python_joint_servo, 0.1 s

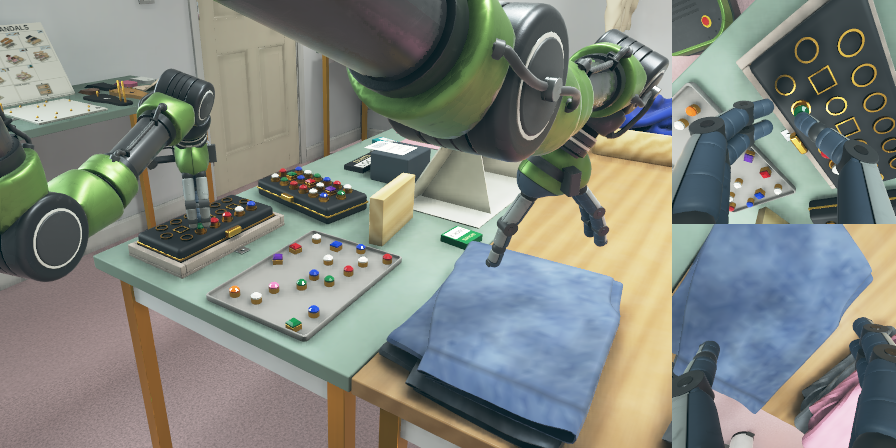R joints -13 58 32 25 -111 38, 722 -22 161, 19 6 -98, 91 -39 15, 126, tips 0 -75 146, 12 74 147, -12 74 147. L joints 35 6 105 -19 -82 -147, 436 501 84, -4 -9 -100, 35 93 -10, 20, tips 0 19 146, 12 -18 147, -12 -18 147. Torso joints 615. Camera 108 -409 503, 52 74 -42, 82 -57 -1
right.servo_j([-0.234, 1.014, 0.552, 0.430, -1.934, 0.664])
right.gripper.move(0.126)
right.move_thumb(0.000, -0.075, 0.146)
right.move_index(0.012, 0.074, 0.147)
right.move_middle(-0.012, 0.074, 0.147)
left.servo_j([0.608, 0.104, 1.832, -0.333, -1.431, -2.572])
left.gripper.move(0.020)
left.move_thumb(0.000, 0.019, 0.146)
left.move_index(0.012, -0.018, 0.147)
left.move_middle(-0.012, -0.018, 0.147)
torso.move(0.615)

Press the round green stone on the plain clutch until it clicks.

right.servo_j([-0.234, 1.020, 0.541, 0.429, -1.929, 0.662])
left.servo_j([0.611, 0.093, 1.792, -0.328, -1.395, -2.557])
left.move_middle(-0.012, -0.017, 0.147)
